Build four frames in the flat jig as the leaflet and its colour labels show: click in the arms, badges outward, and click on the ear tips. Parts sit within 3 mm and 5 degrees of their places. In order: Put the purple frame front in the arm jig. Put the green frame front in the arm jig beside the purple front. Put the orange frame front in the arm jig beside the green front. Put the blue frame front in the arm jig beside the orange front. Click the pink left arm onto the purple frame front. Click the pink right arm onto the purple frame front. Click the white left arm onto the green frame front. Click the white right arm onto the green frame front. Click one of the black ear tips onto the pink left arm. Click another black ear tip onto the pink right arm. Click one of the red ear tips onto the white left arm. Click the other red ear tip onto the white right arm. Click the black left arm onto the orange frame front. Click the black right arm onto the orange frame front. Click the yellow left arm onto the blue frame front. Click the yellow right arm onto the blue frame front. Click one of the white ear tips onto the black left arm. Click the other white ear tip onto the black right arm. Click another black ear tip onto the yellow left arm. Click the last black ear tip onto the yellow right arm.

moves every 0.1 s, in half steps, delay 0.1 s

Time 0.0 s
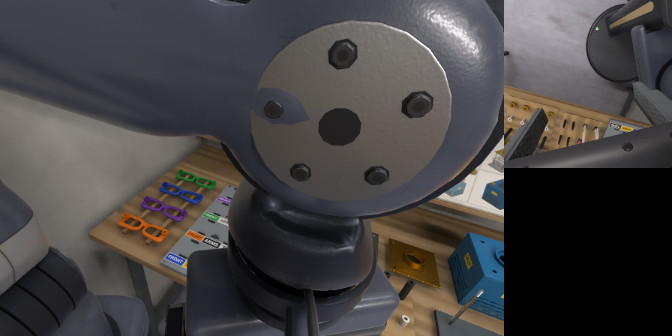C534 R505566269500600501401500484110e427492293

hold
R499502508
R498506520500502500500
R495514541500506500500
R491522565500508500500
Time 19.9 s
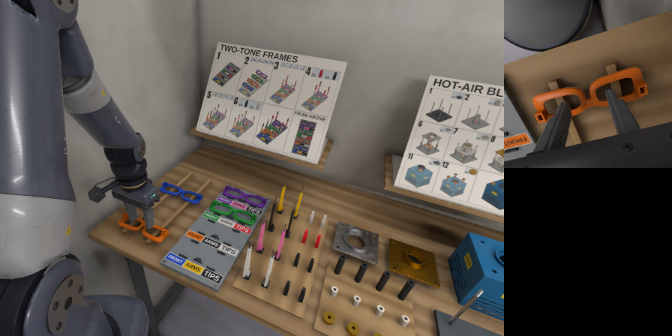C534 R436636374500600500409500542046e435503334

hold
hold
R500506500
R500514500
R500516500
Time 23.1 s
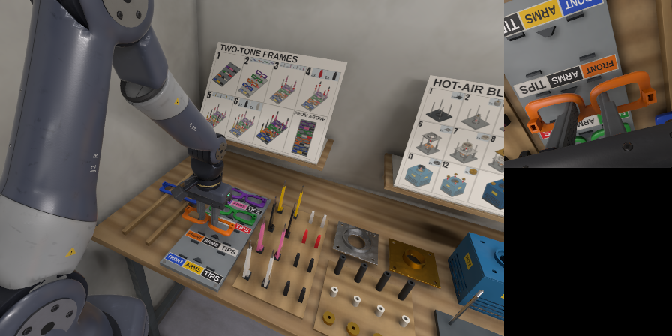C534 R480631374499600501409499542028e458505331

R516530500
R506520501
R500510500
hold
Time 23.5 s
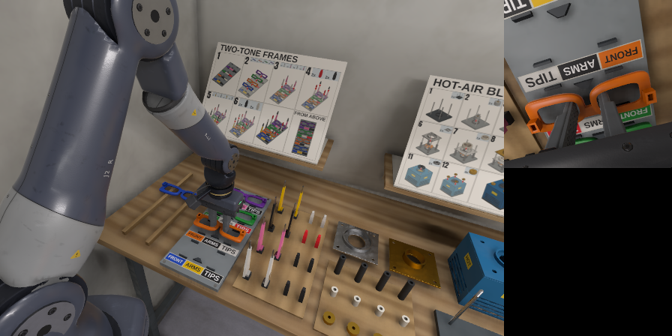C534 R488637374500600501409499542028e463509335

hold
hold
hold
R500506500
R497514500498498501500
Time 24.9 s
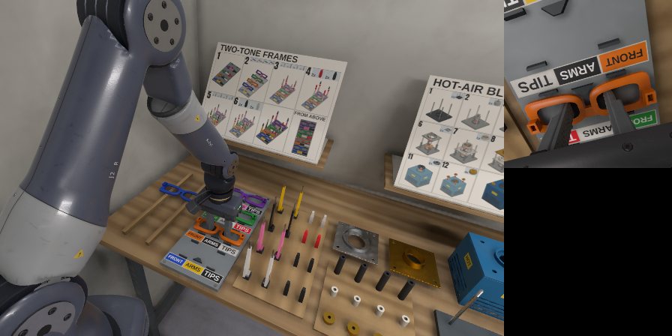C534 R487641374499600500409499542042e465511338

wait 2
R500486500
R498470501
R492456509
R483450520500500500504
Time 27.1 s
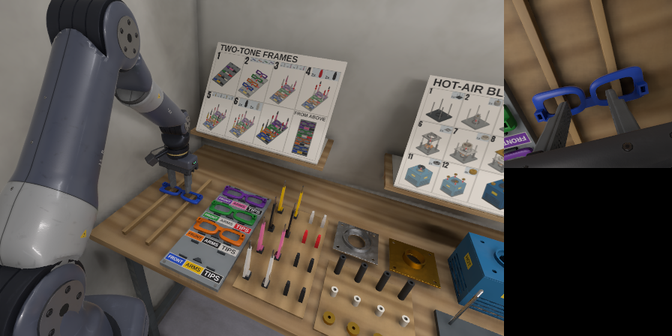C534 R454636413500600501409499542046e444518354

R499506498
R499512498
R499516498
R502516499
R502514499
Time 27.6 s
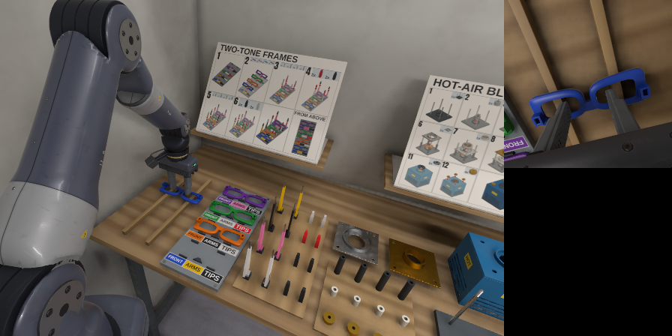C534 R453638413500600501409499542046e444519355

R500510497
hold
hold
R500500500500500500479
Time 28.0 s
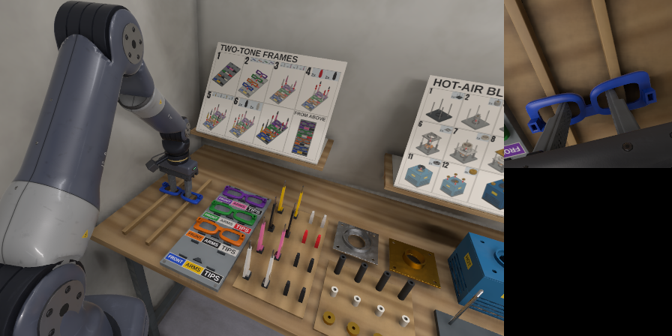C534 R453640413500600501409499542046e445520356

hold
hold
hold
R502498499500500500494
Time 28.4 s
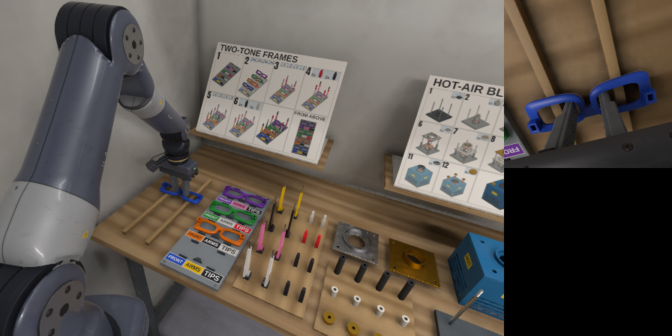C534 R453641413500600500409499542029e445521356

hold
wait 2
R500486497
R501472494
R506462482
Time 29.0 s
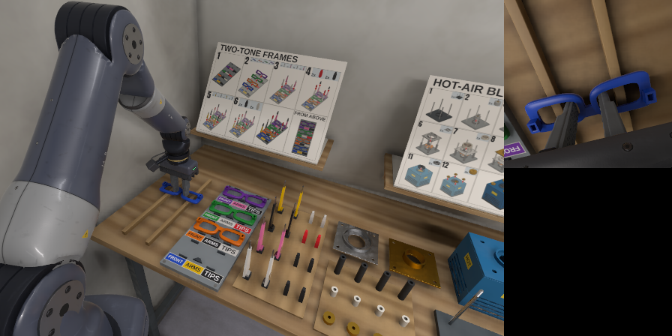C534 R454640413500600500409500542028e445520356

R515458464
R525470440
R536488418
R541496406
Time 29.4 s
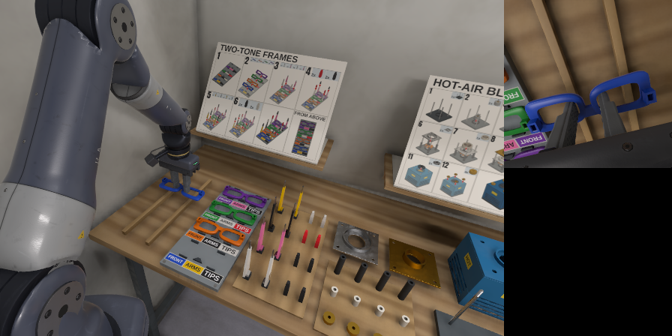C534 R456632408500600501409499542028e446513348

R544496403
R544496400
R543496402
R543498402
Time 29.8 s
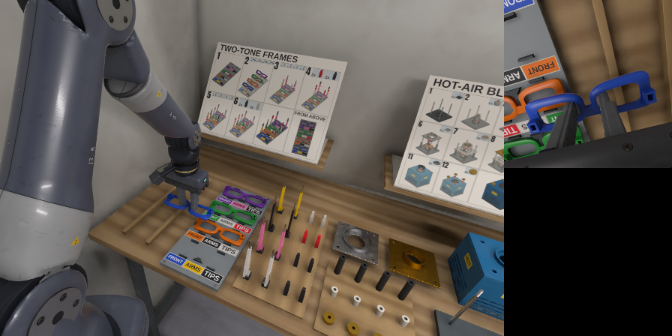C534 R466632384499600501409499542028e450506337

R544498400
R541498409
R534504419
R525518440
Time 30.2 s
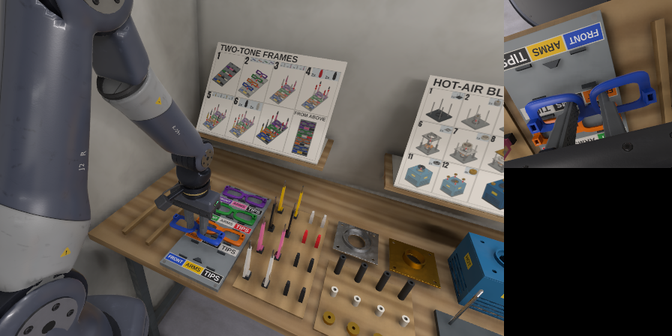C534 R475631363499600501409499542028e454501325

R517532465
R508530485
R502520496
R499510498
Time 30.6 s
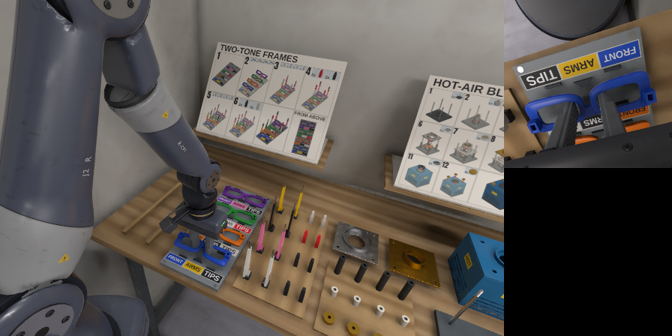C534 R479637354500600501409499542028e459502325

hold
hold
hold
R498506501
R498514501
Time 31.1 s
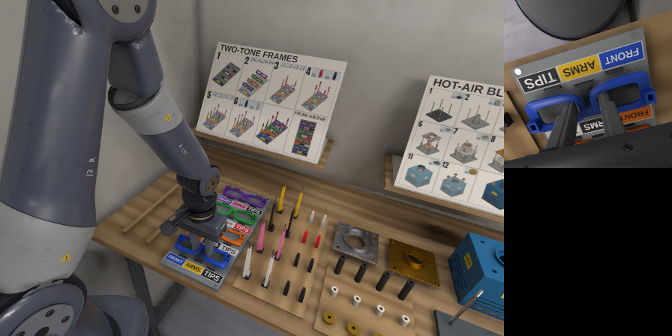C534 R479638354500600501409500542028e460503326

R500516500
R500512500
R500506500
hold
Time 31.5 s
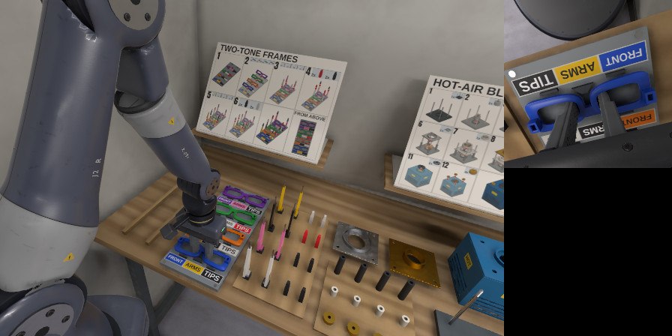C534 R479641354500600500409500542028e461505329

R500500500
hold
R499500498500500500514
hold
R500500500
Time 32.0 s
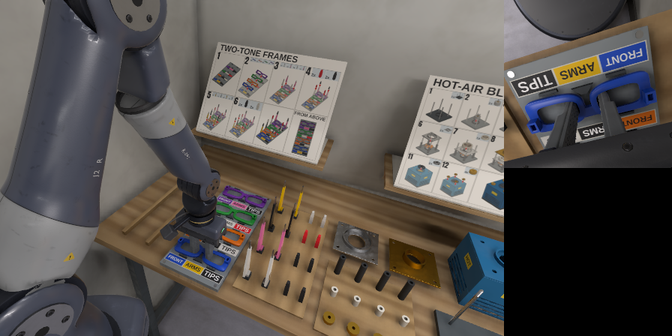C534 R479641354500600500409500542028e461505329

hold
hold
hold
R500488500
R502472499
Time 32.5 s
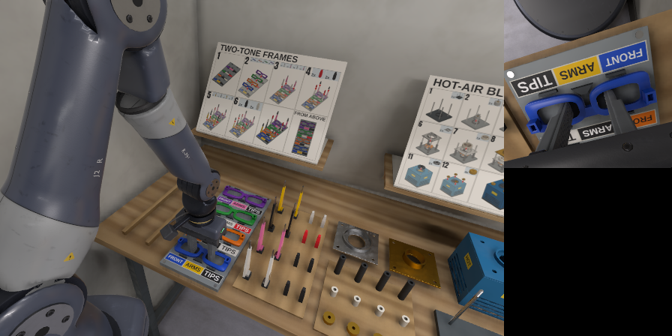C534 R479642354500600500409500542042e461505329

R506448498
R516428500500500500480
R536420506
R559424511
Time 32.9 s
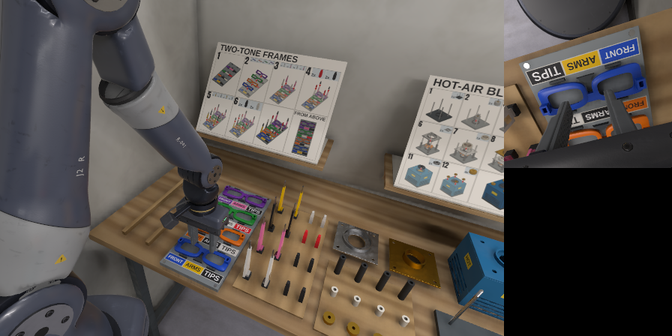C534 R480633354500600501409499542042e456499320

R577434514
R587442516
R589448517
R587450516
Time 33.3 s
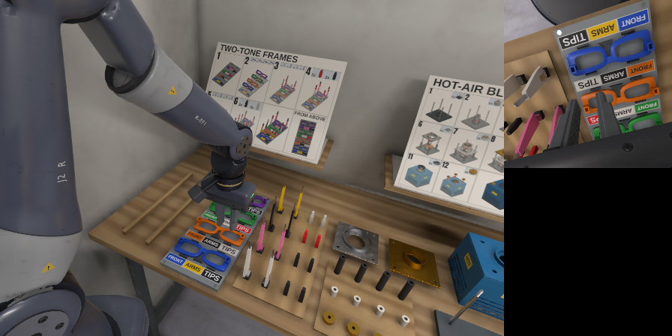C534 R493617357499600501409499542022e456497314

R576458512
R561470511
R543496508
R527518504
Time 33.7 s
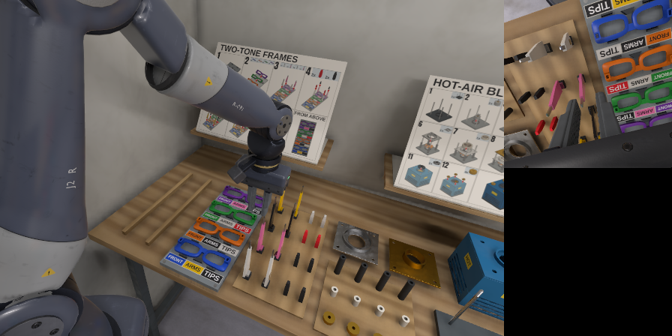C534 R512607361499600501409499541022e462499315

R511522504
R501518502
hold
R499502498
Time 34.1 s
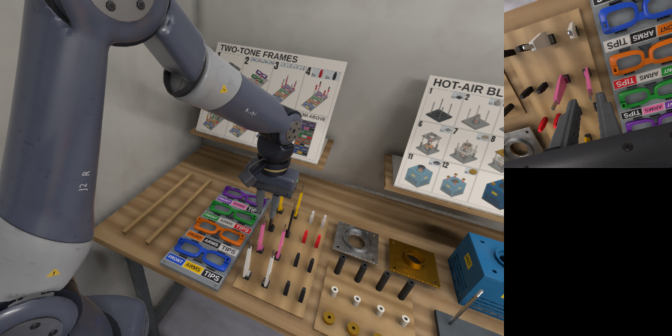C534 R516611361499600501409499542022e466501317

hold
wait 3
R497500500
hold
hold
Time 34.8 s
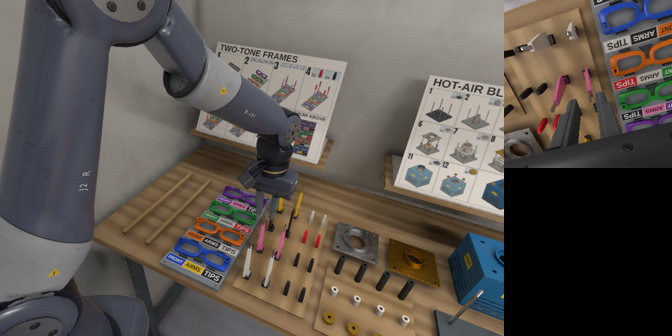C534 R516611361499600501409499542022e466501317

hold
R498508501
R497520500
R497538500
R498548501
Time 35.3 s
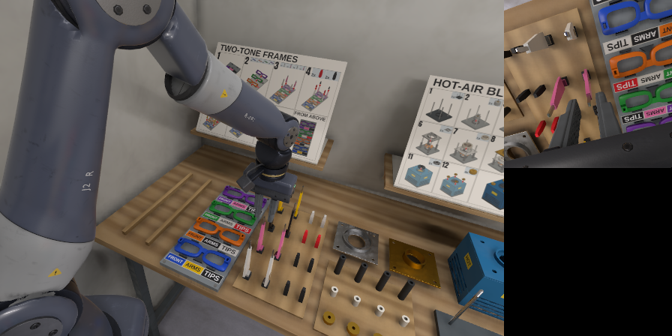C534 R515614361500600501409499542022e467502318

R498546501
R500536500
R499524498
R499514498
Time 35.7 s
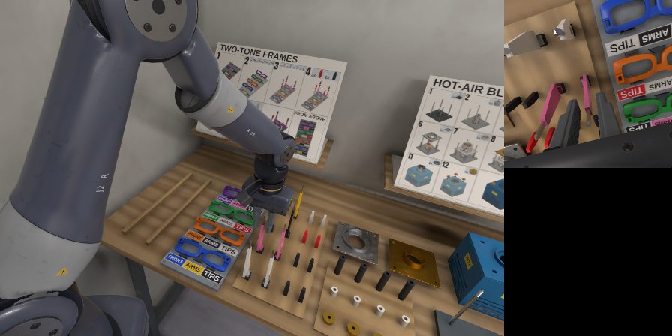C534 R515624362499600501409499542022e471505322

R499508498
hold
hold
R500498500500500500478
hold
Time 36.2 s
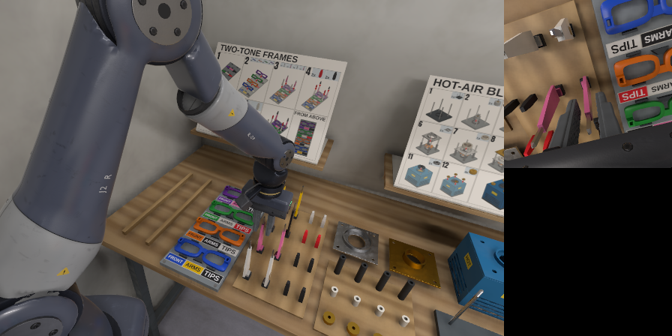C534 R515625361500600501409499542022e472506323

hold
hold
hold
hold
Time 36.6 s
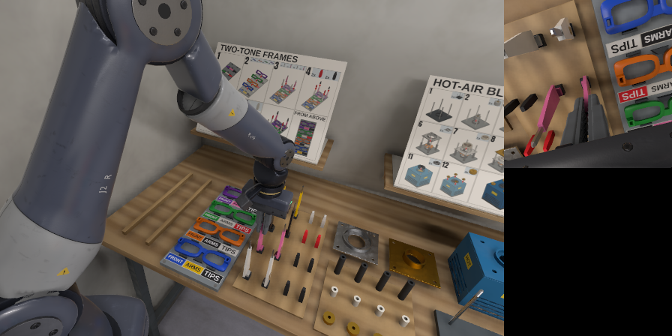C534 R515625362499600501409499542005e472506323

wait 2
R497486500
R497472503
R493458514
R486454530
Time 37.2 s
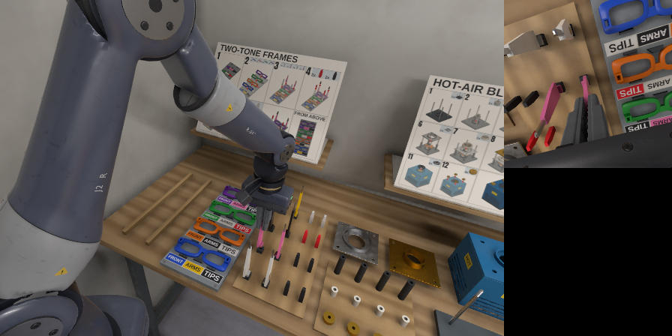C534 R515621362499600501409499542005e470505322

R475464557
R464482582
R459492594
R455492600
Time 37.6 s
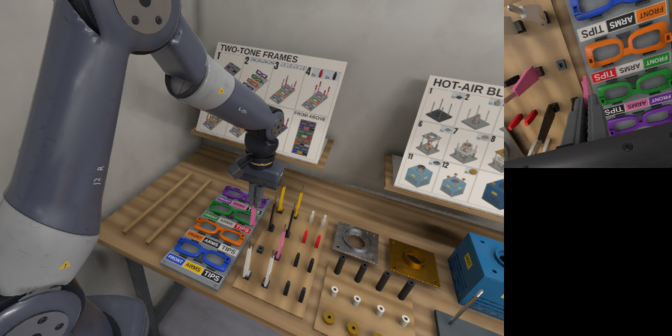C534 R509615376500600500409500542004e466504325

R457492601
R457492601
R456492600
R456492600
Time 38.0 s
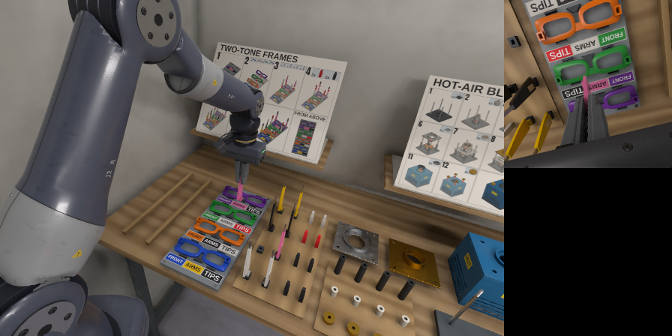C534 R501613396500600500409500542004e463509336

R460494593
R464498582
R472514560
R484530537
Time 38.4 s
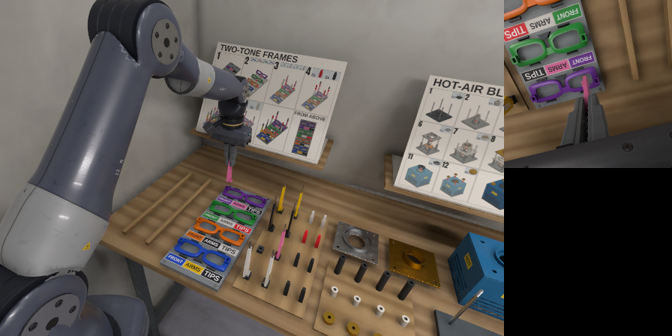C534 R491612418499600500409500541004e461517348

R493530516
R497520503
R500508497
hold
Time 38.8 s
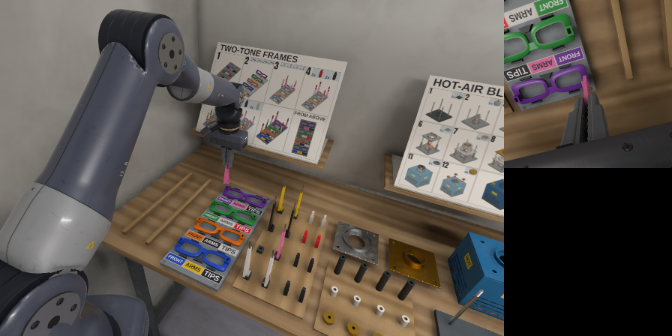C534 R490618422499600500409499541004e461522353

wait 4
R500498497
hold
R500498497
hold
hold
R499504498
R497508497
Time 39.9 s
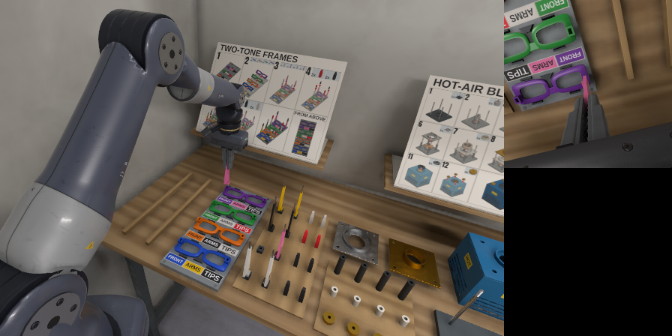C534 R490618422499600500409499541004e461522353

R497512497
R499516498502500499500
R499524498
R499528498
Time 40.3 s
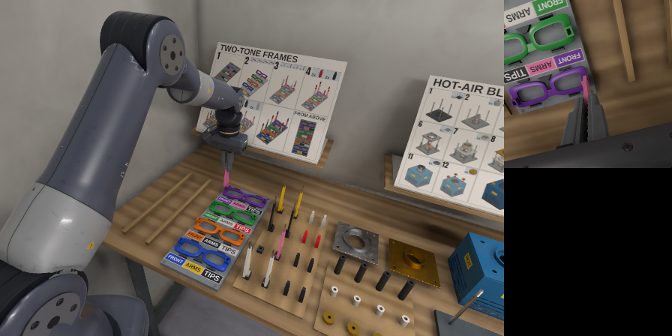C534 R490620422499600500409499541004e461522353

R499532498
R499542498
hold
hold
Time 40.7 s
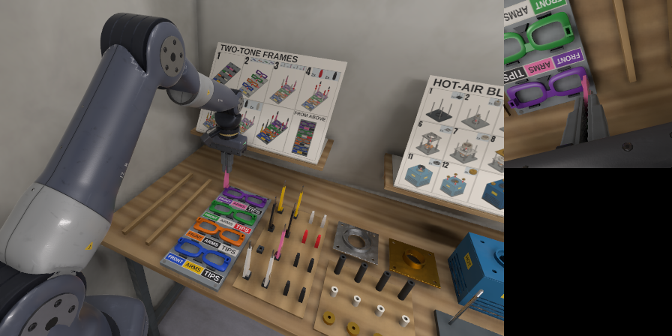C534 R490622422500600501409500542005e461523354

R501502502
hold
R501502502500500500500
hold
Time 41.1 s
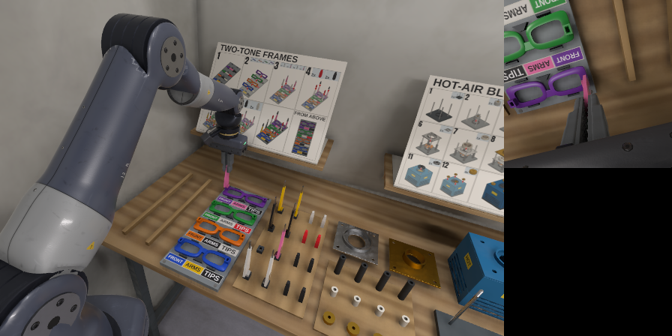C534 R490622422500600501409500541004e461523354

hold
R499514498
R499528498
R499540496
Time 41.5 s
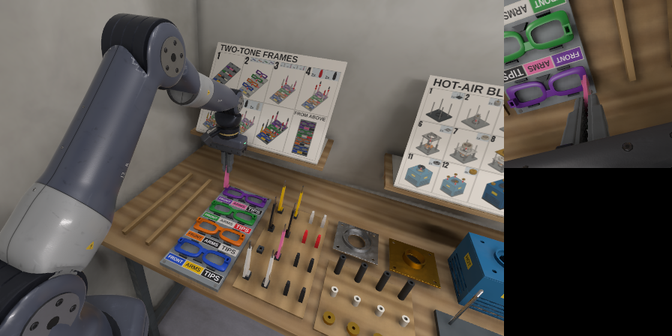C534 R490622422500600501409500542004e461523354

R499550496
R499552496
R501502502498500501500
hold
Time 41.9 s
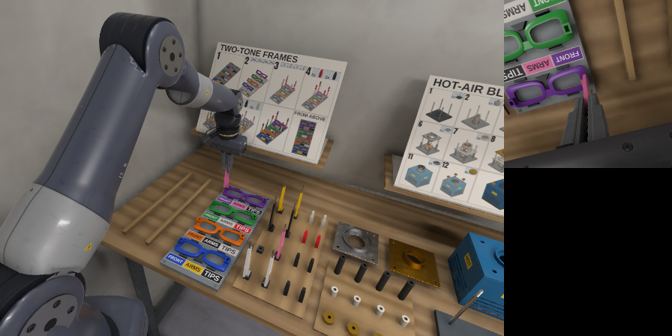C534 R490622422501600503409500542005e461523354

hold
R500502500502500499500
hold
R500500500
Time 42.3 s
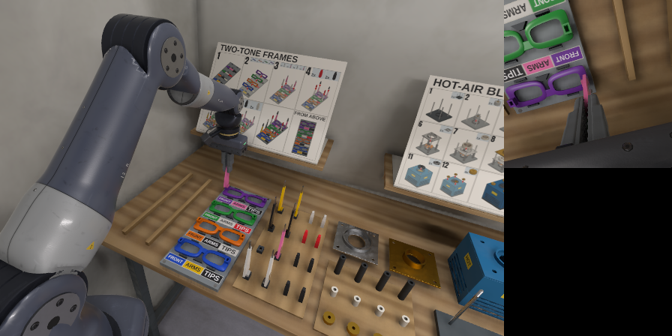C534 R490622422500600501409500542004e461523354

R500494500
R500486500
R500480500
R502482499
R502490499
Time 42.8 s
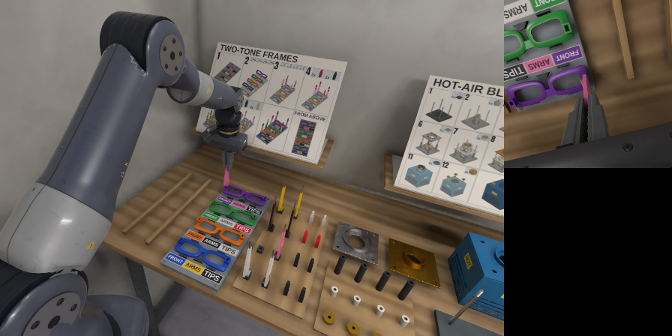C534 R490620423501600502409500542004e461522353

hold
R499498498
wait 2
R499502496
R499506493502500499500
